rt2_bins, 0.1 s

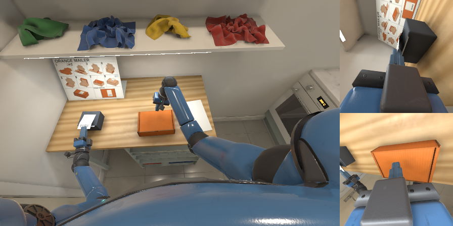R 579 -36 140, 4 34 -94, -12 -93 -34, 0. L 554 419 93, 100 3 0, 0 0 -100, 0. Base. Camera 98 -13 854, 51 -11 -85, -21 -98 0

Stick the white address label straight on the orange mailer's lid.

0 128 128 128 128 128 128 255 131 120 134 127 130 127 255 128 128 128
